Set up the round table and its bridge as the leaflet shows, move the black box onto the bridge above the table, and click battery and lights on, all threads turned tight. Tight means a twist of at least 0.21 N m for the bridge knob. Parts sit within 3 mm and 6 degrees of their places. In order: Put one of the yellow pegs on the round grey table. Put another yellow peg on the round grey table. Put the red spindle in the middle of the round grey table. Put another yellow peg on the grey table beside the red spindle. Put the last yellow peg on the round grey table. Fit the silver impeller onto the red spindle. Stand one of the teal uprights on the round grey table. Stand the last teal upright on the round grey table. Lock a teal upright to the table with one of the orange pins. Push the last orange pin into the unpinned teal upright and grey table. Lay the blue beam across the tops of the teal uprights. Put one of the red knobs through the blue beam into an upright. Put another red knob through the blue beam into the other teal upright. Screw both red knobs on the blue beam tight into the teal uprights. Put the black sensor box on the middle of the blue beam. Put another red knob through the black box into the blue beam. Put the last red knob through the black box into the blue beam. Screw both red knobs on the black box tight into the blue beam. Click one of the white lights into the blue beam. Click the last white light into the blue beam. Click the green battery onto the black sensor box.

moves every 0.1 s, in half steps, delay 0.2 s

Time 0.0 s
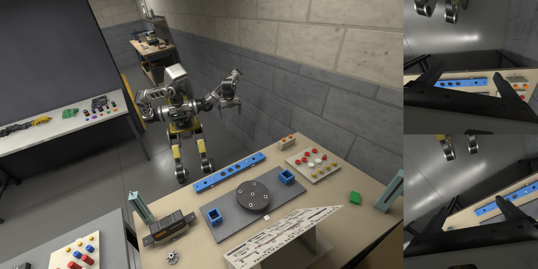C538 R448652472500600500599500513110e389620506 L520669500500600499599500513110e540631567

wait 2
L504500501
L509500503498498502500
L514500502497496505500
L521500503495494505500e507510517
L525500504495492505500e505510521
L530500507493490507500e510516523
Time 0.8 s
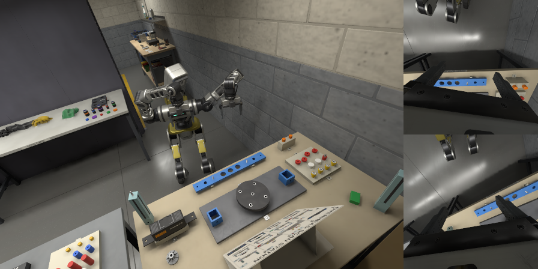C538 R448651472500600500599500513110e389620506 L522669500498600498599502515110e542633568

L534504509493490509500e514524524
L538506508491490509500e514528526
L540510508491490509500e516534526
L540514508492490511500e516536526
L540518508490490514500e518542524
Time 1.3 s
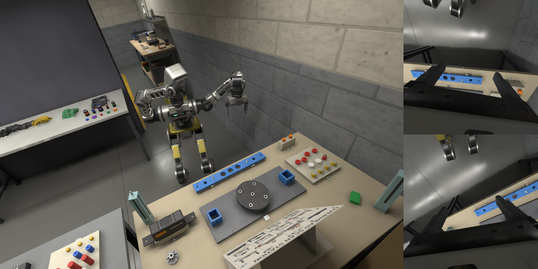C538 R448652472500600500599500513110e389620506 L531670502491599490596511524110e544638575

L539522504490492516500e518546522
L537528502491492518500e519550515
L534534497491494518500e518554513
L529536493490496516500e519556503
L522540486493498517500e517558495
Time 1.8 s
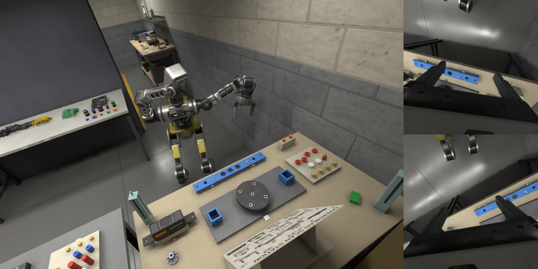C538 R448651472500600500599500513110e389620506 L541676504477595480591528530110e549650581

L515544479493502517500e516556487
L506546473492504515500e515556481
L497542466494506513500e514554473
L490540459494510511500e514550461
L482538452494512511500e511544454
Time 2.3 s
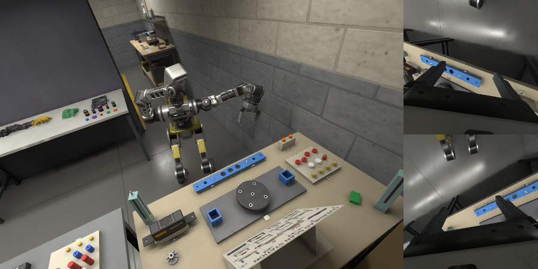C538 R448651472500600500599500513110e389620506 L545688498462589473586544526110e554666579

L475534447495514507500e508538446
Re502498500 L467530444496516503500e505528441
L462522441496518501500e503518439
Re498498500 L457512436495520497500e497506432
Re500502500 L456510438497522492500e495496432
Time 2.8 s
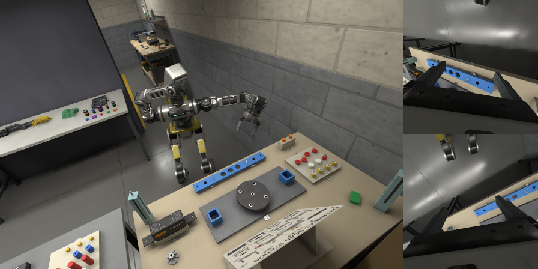C538 R448652472500600500599500513110e389620506 L539697485453585475585551513110e556677567

Re504504499 L459502444496520486500e492486438
L459494448496518485500e488480439
L464490451497516482500e485472444
L471488458499516480500e484464452
L479486467501512478500e484458460
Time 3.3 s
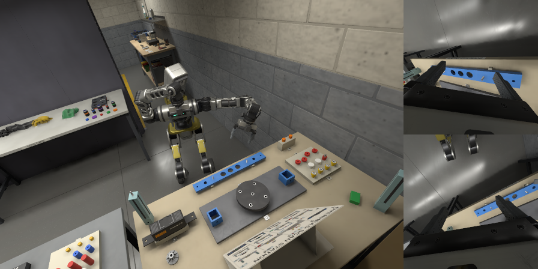C538 R448651472500600500599500513110e389619506 L528697469458588481590542495110e555675549

L488484476503506479500e483452468
L498486484505502479500e484454476
L507486495507498481500e485456484
L514488502509492480500e486458490
L519488507511490482500e487462496
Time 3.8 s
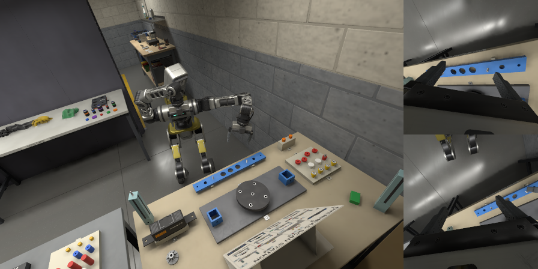C538 R448651472500600500599500513110e389619506 L524694462475596486596524489110e550664538

L522488511512488484500e488462498
L524490512510488486500e490468504
L524490512508488489500e491470506
L525490514509488491500e491472506
L522488513507488491500e493476505
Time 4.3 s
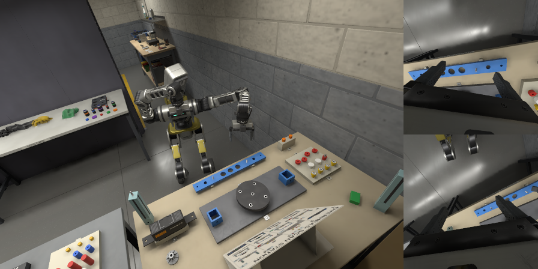C538 R448652472500600500599500513110e389620506 L530691464490599494600510500110e547654537

L520488513505490491500e495480505
L518490511505490491500e495482505
L513494508505492493500e494486503
L511496506503494495500e496490503
L507496505e498494502
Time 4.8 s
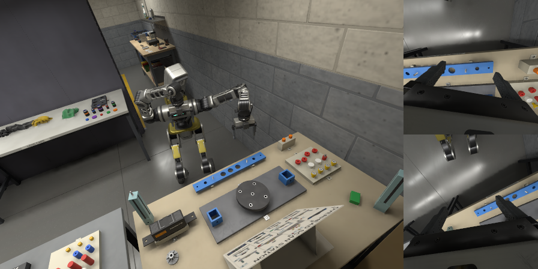C538 R448651472500600500599500513110e389620506 L536688468498600499599502511110e545648539

hold
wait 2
R500498500 L500498500
R500490500e500492500 L500490500e500490500
R500478500e500478500 L500478500e500476500
R500466500e500466500 L500466500e500464500
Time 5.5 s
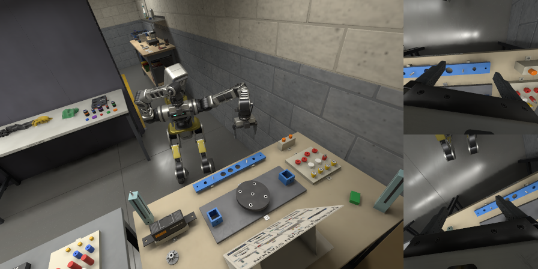C538 R448651472500600500599500513110e389619506 L537687469500600500599500513110e545645539

R500458500e502460500 L500456500e500458498
R500450500e504458501 L500448500e498456498
R500450500e504458501 L500450500e498456498
R500456500e502458500 L500456500e500458500
R500458500e500458500 L500460500e500458500
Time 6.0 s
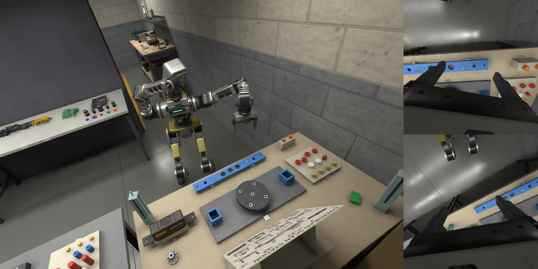C538 R448642471500600500599500513110e390611506 L537677469500600500599500513110e544637539

R500458500e500458500 L500460500e500458500
R500458500e500458500 L500458500e500458500
R500458500e500458500 L500458500e500458500
R500458500e500458500 L500458500e500458500
R500458500e500458500 L500458500e500458500
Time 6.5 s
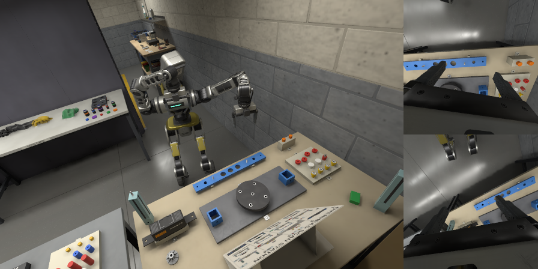C538 R448630472500600500599500513110e390600506 L537665469500600500599500513110e544625539

R500460500e500458500 L500458500e500458500
R500460500e500460498 L500460500e500460500
R500460500e500460498 L500460500e500460500
R500458500e500460500 L500460500e500460500
R500460500e500458500 L500460500e500460500
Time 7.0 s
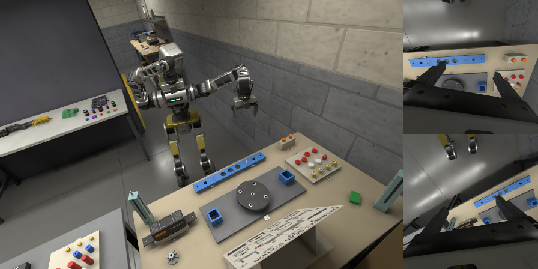C538 R448618472500600500599500513110e390588506 L537654469500600500599500513110e544614539

R500462500e498458500 L500462500e500460500
R500468500e496458499 L500468500e502462502
R500478500e494466499 L500480500e502470502
Re496482499 L500492500
hold
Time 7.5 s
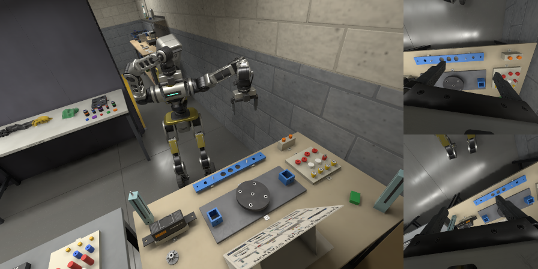C538 R448608472500600500599500513110e390577506 L537644469500600500599500513110e544603539

hold
hold
hold
L500498500 B501500502
B504500509
B509500519
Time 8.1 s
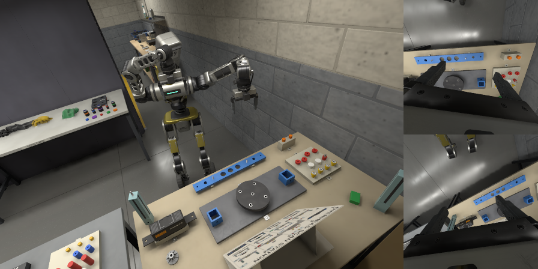C538 R448607472500600500599500513110e389575506 L537643469500600500599500513110e544601539

L502500500 B514500531
B518501541
R502500500 L502500502 B522501551
B526501559
R504500499 B529502566
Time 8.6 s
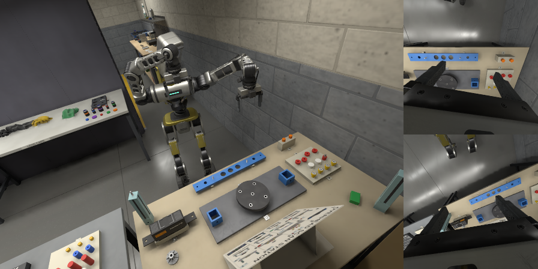C538 R457607469500600500598500522110e396575498 L546643473500600500598500521110e548601544

B532502571
R502500502 L502502502500498500500 B534502576
B535503579
B535503579
B534503578
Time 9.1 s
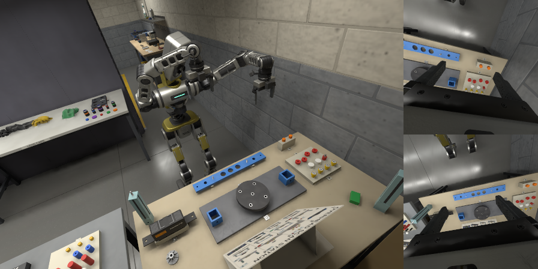C538 R490607464500600500588500548110e425575473 L573643494500600500587500549110e555602565

B533502577
B532502573
B530502568
B527502561
B523501553
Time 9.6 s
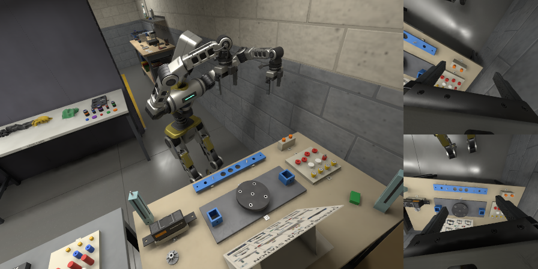C538 R522607470500600500571500571110e457575460 L594643522500600499570500571110e556602584

B519501544
R498500498 L498498498 B515500534
L500498498 B511500524
B506500513
R498498498 L499500496502502500500 B504500500
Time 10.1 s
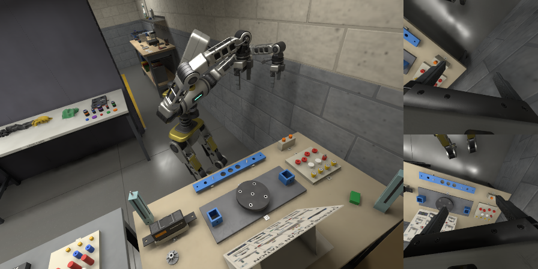C538 R540607477500600500557500582110e475575457 L602643541500600499557500582110e555601594

L500500498 B508500486
L500500498500500500500 B518500472
R503502495 L503500495 B529499459
B537498447
R501502494 B543497437
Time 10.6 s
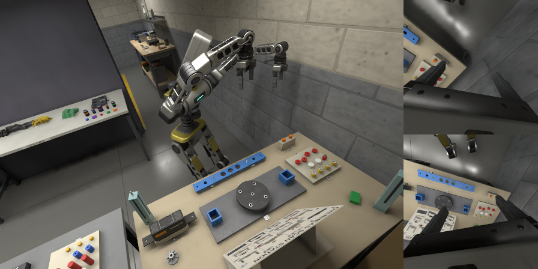C538 R541606472501600500560500580110e476575453 L605642534500600500560500580110e560601588

L497500496 B547497430
B550497427
B550497427
B548497430
B543497436
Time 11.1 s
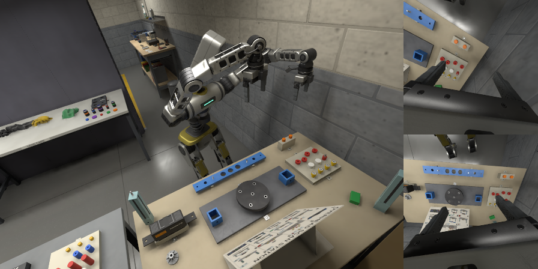C538 R544607437500600500577500564110e476575434 L621643481500600500577500564110e590601545

B537498445
B530499456
L501498504 B521499469
B511499483
R501498506 L501498506
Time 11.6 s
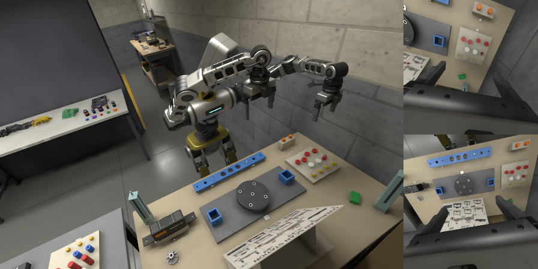C538 R538607402500600500590500544110e471575415 L623643427500600500590500544110e608601495

hold
hold
hold
hold
hold
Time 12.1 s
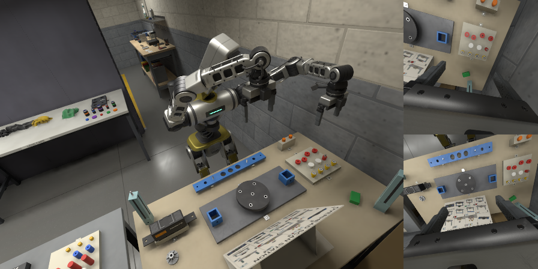C538 R538607401500600500590500543110e471575415 L623643425500600500590500543110e608601494

hold
L497526494500500500477
L496556486500500500460
L493586481500500500460
L492600477500502500468
